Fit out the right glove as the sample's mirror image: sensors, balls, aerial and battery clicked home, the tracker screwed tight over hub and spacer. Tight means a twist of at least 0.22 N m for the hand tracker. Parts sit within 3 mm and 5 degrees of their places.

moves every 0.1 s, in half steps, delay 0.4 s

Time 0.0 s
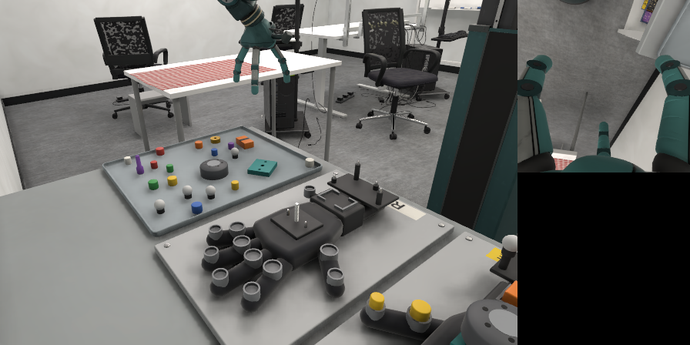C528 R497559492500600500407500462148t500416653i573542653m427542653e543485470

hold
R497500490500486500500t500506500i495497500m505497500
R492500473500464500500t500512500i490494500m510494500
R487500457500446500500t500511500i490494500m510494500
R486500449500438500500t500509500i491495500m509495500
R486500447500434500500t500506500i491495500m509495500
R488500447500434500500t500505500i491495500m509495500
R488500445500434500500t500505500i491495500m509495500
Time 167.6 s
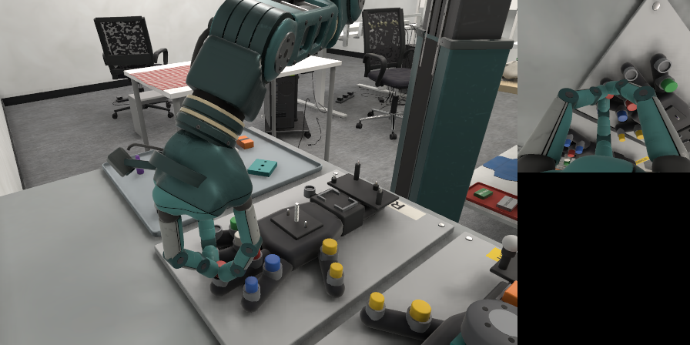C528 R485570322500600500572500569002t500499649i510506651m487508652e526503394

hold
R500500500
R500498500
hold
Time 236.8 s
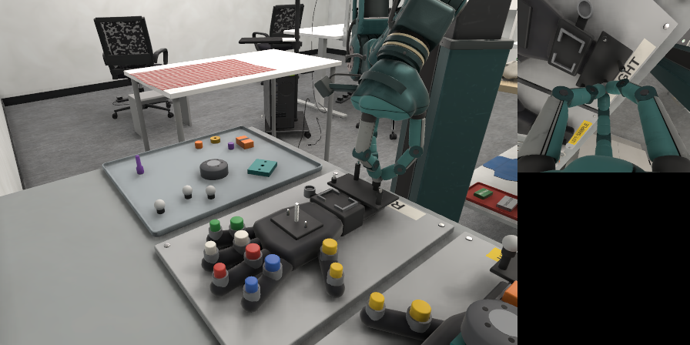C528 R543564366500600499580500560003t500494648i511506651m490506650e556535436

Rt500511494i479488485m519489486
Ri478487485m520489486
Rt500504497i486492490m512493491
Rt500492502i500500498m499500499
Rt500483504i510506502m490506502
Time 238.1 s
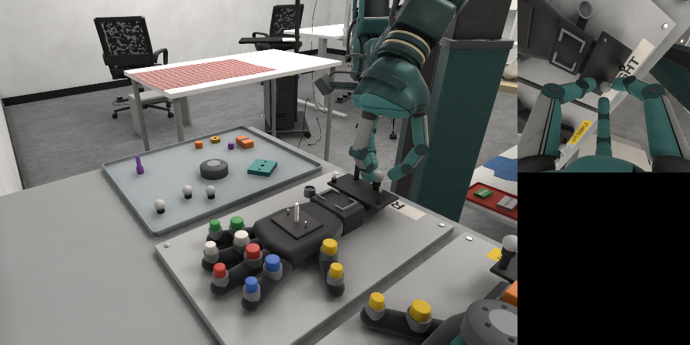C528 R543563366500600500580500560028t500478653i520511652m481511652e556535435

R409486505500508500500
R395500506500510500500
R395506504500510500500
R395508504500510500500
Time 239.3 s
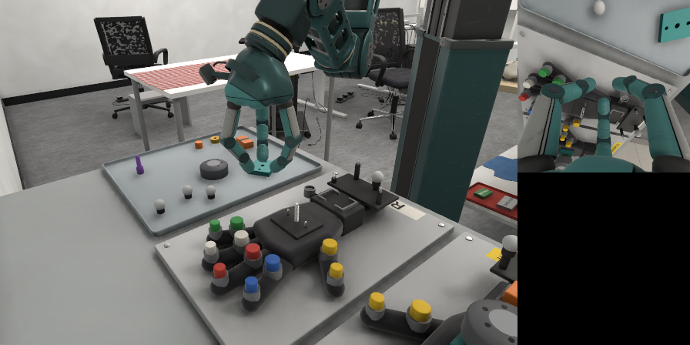C528 R496560368501600500589499546029t500478653i520511652m480511652e540531427

R405522505498510502500
R423520504
R446518502500504500500
R472510500
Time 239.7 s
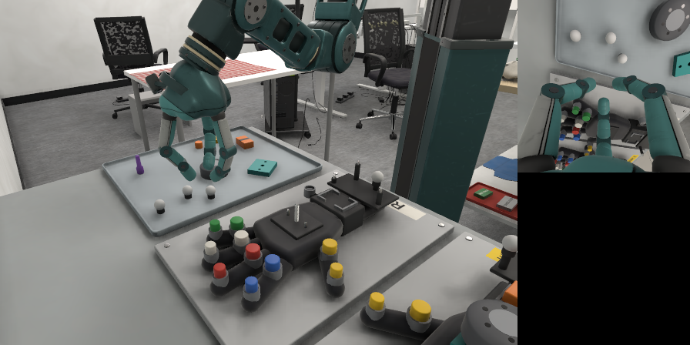C528 R474564369500600501592499538029t500478653i520511652m480511652e530527424

hold
R502500500
hold
R502504500
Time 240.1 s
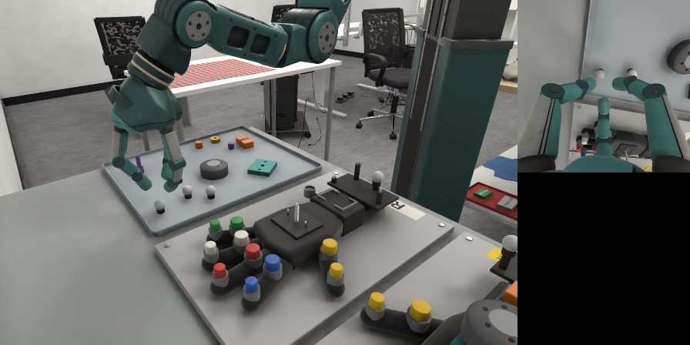C528 R458568370501600500594499534029t500478653i520511652m480511652e520521421

R502516498
R502530496
R502538498
R500538500
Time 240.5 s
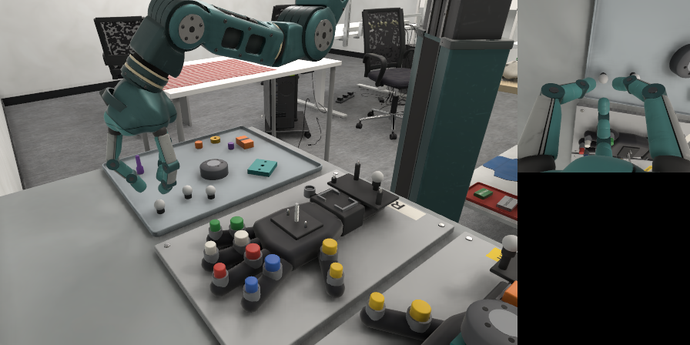C528 R456568370501600500594499533029t500478653i520511652m480511652e519521421

R500528500
R500518500
R500508500
hold
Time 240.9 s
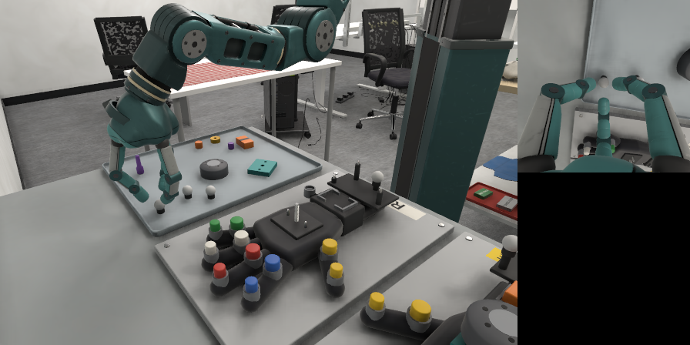C528 R456574370501600500594499533029t500478653i520511652m480511652e520521421

hold
hold
Rt500504500i498499500m502499500
Rt500506500i496498500m504498500
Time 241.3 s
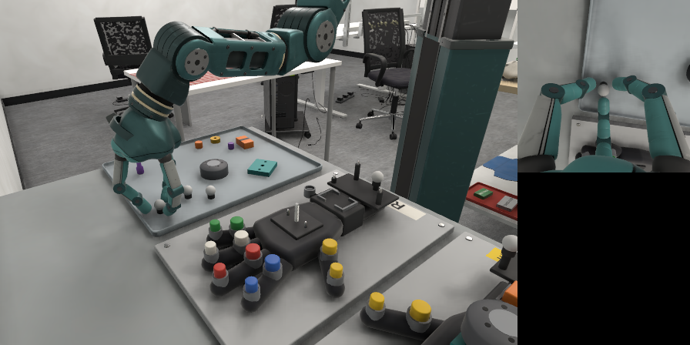C528 R456579370501600500594499533029t500478653i520511652m480511652e520522421

Rt500506500
Rt500506500i496498500m504498500
Rt500506500i496498500m504498500
Rt500506500i496498500m504498500
Rt500501500i499500500m502499500
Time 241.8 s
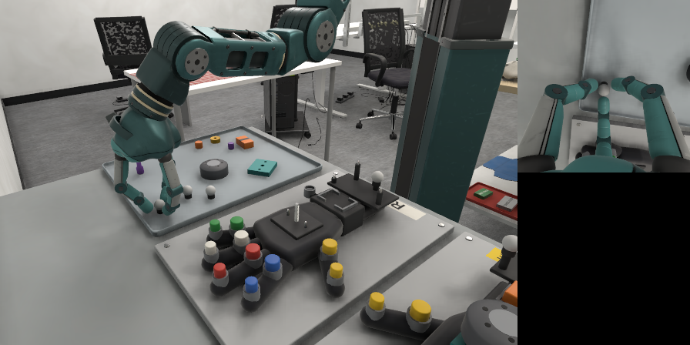C528 R456578369500600500594499533022t500483653i518510652m482510652e520522421

Rt500504497i495497497m505497497
Rt500508495i490494494m510494494
Rt500511494i487493492m513493492
R502496500i488493493m512493493
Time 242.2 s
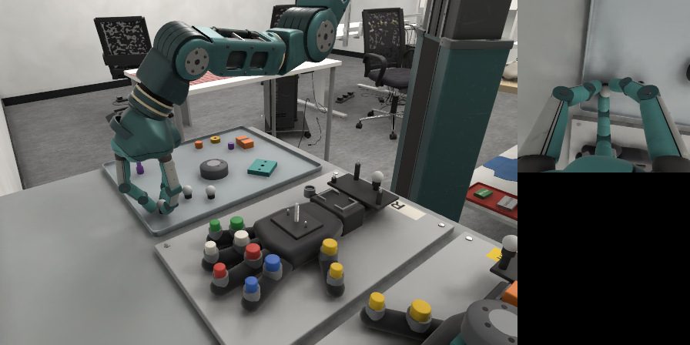C528 R456578369500600500594499533015t500488653i515509653m485509653e520522421

R512474501t500509496i488493494
R526450502500498502500m511494494
R554444502500496502500
R580452504500496500500
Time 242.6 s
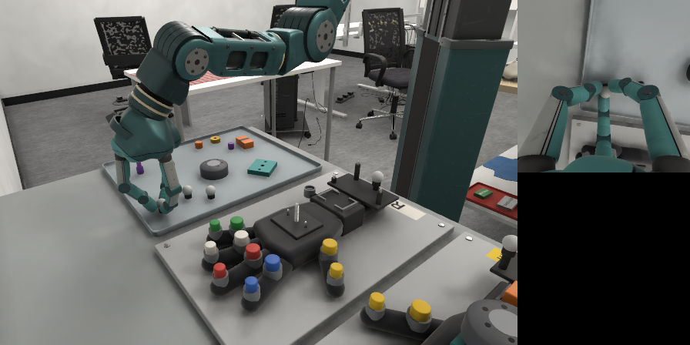C528 R456578369501600500594499533012t500489652i514508652m487508652e520522421

R594460503500496498500
R598466504500496498500
R598470504500496498500
R600472504502494498500
